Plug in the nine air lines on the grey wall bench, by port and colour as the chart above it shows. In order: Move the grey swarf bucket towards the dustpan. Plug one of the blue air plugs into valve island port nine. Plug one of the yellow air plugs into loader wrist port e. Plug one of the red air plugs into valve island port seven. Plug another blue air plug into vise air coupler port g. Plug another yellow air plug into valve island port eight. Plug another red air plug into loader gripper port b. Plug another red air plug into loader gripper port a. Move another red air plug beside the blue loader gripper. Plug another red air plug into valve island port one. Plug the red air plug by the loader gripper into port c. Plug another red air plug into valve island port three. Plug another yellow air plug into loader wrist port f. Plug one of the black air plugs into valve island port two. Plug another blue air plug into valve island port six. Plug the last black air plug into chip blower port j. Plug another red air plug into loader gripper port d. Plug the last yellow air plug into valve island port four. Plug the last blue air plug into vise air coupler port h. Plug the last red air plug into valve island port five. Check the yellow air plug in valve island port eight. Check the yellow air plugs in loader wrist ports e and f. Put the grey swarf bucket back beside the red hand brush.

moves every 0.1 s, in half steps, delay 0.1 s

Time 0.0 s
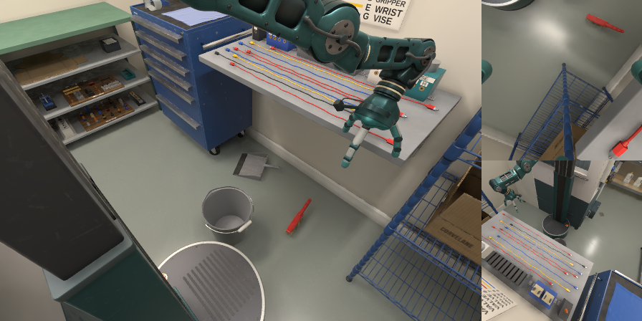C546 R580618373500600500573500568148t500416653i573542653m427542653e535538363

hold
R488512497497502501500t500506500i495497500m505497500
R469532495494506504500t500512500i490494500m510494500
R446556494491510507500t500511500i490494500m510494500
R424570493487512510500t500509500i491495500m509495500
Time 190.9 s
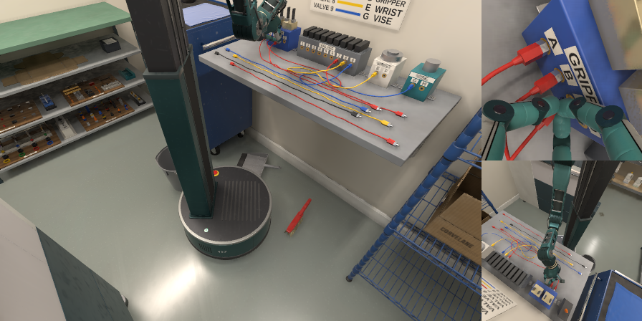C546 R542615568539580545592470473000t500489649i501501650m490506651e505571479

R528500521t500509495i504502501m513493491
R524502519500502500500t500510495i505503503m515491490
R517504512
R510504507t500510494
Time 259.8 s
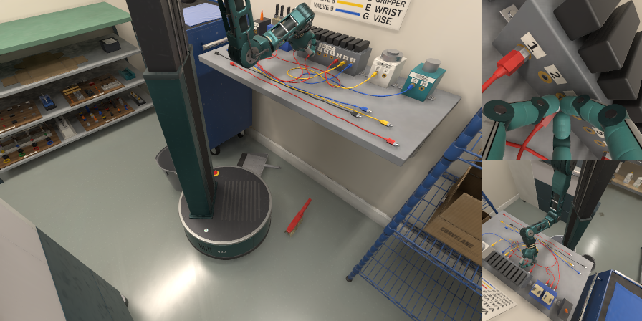C546 R576614529562564544576462448005t500488650i506503652m489506651e502584458

hold
hold
Ri497498497
Ri495497495
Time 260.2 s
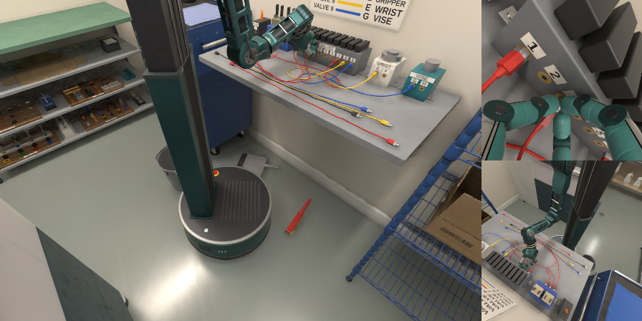C546 R577614529564563545576461447004t500488650i506503652m489506651e500585457

Ri494497494
Ri496498495
Ri498499497
Ri500500501
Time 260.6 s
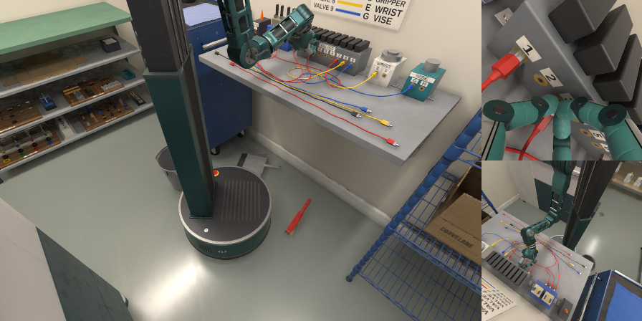C546 R577614530564562545575461447001t500488650i501501647m489506650e501585458

Ri502501504
hold
Ri504502504
Ri506504505
Ri508505505
Ri509505504
R501500503t500496502i512507502m496502502
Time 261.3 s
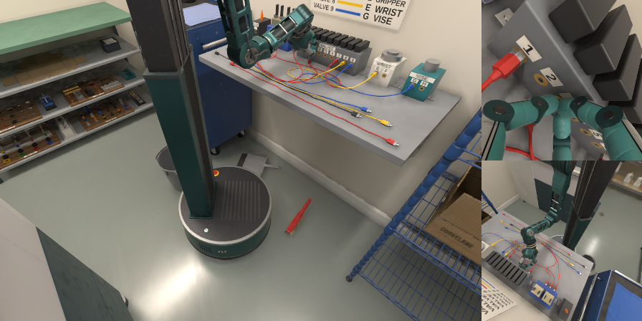C546 R577614530564562545575461447002t500487651i503502651m490506650e501585457

R492496492i514508502
R480492480501498498500i516509502
R472490468501490498500i514508502
R468488458501484498500i504502501
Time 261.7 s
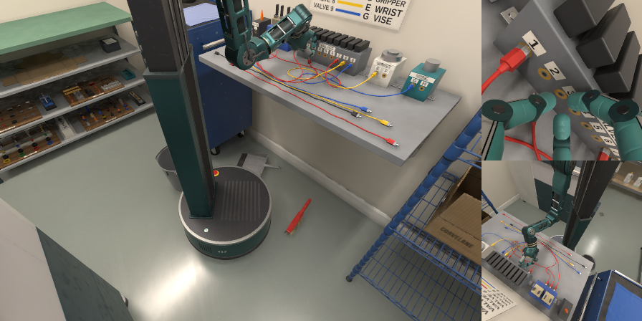C546 R574613527564561546576461448017t500484653i516509652m486508652e498585456

R472486453501478498500i498499500
R475486452501474498500i495497500
R478488456503472499500
R478488456503472499500
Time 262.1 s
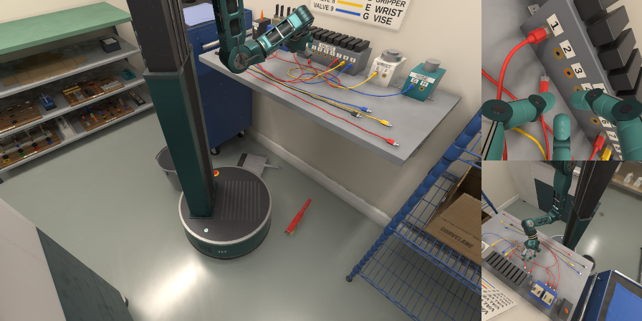C546 R568610518556560557583460461018t500483653i516509653m486508652e494586452

R478486456503472499500
R477486457501472498500
R479488463504476495500
R483492469505484493500
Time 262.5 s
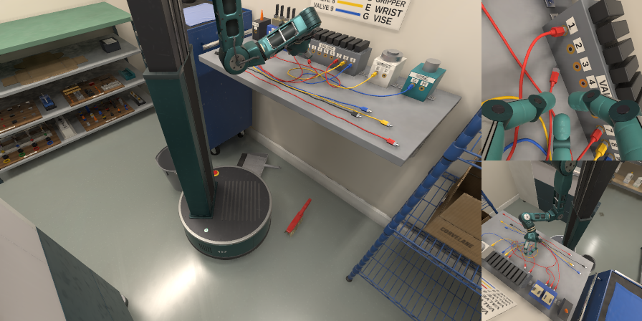C546 R564607510545558568588459477016t500483653i514508653m486508652e492586450

R489496480
R494498493501498498500
hold
R502500501
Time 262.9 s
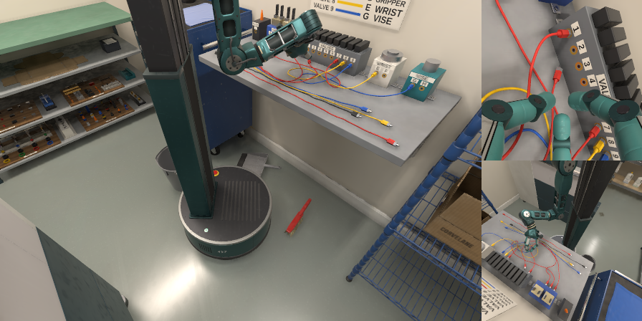C546 R561606506542555572588457481016t500483653i514508653m486508652e491586450

R506502502500498500500t500497500i502501500m497501500
R516512513503490499500t500495500i504502500m496503500
R530524526505482498500
R544534539507474499500
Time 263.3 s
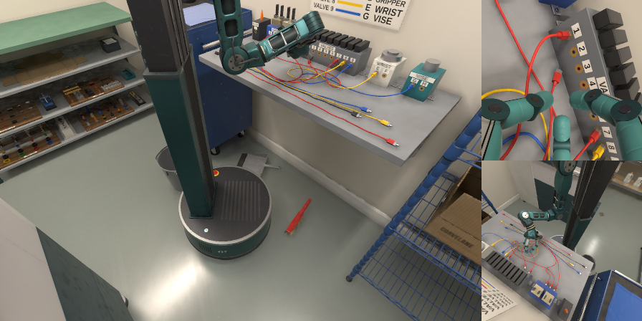C546 R563608508539554574589457484022t500480653i516509652m483510652e493586450

R553540543507472499500
R549536539507474499500
R535526530505480498500
R517512516503488499500
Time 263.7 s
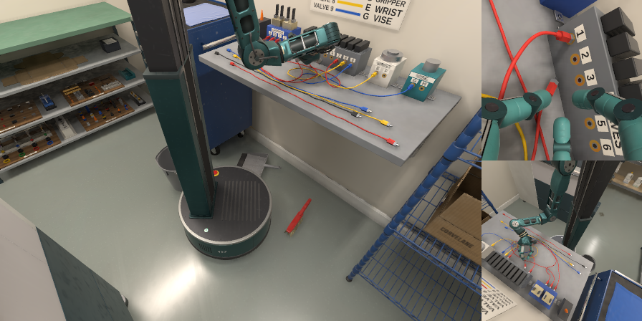C546 R573615517524549584590457500026t500479653i518510653m482510652e511583454

hold
R498500499
hold
hold
